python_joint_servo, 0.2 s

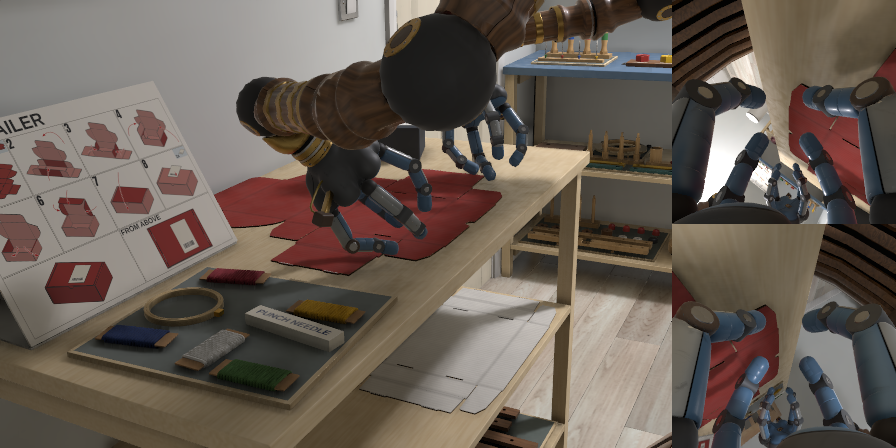R joints 71 46 -104 94 88 -94 -96, 444 -190 62, -50 50 -70, -39 59 70, 59, tips 0 -40 179, 39 0 179, 0 39 179, -39 0 179. L joints 69 48 -106 94 91 -91 -96, 445 187 61, -50 -50 -71, 40 59 -70, 60, tips 0 40 179, 39 0 179, 0 -39 179, -39 0 179. Torso joints 504. Base. Camera -83 1254 485, 49 -81 -33, -86 -51 -5
right.servo_j([1.231, 0.794, -1.809, 1.642, 1.537, -1.645, -1.677])
right.gripper.move(0.059)
right.move_thumb(0.000, -0.040, 0.179)
right.move_index(0.039, 0.000, 0.179)
right.move_middle(0.000, 0.039, 0.179)
right.move_ring(-0.039, 0.000, 0.179)
left.servo_j([1.211, 0.842, -1.849, 1.644, 1.581, -1.584, -1.674])
left.gripper.move(0.060)
left.move_thumb(0.000, 0.040, 0.179)
left.move_index(0.039, 0.000, 0.179)
left.move_middle(0.000, -0.039, 0.179)
left.move_ring(-0.039, 0.000, 0.179)
torso.move(0.504)
base.move(0.000, 0.000, 0.000)

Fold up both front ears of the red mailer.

right.servo_j([1.227, 0.780, -1.819, 1.622, 1.517, -1.629, -1.691])
right.move_thumb(0.000, -0.039, 0.179)
right.move_index(0.040, 0.000, 0.179)
right.move_middle(0.000, 0.040, 0.179)
right.move_ring(-0.040, 0.000, 0.179)
left.servo_j([1.205, 0.826, -1.858, 1.622, 1.562, -1.569, -1.687])
left.move_index(0.040, 0.000, 0.179)
left.move_middle(0.000, -0.040, 0.179)
left.move_ring(-0.040, 0.000, 0.179)
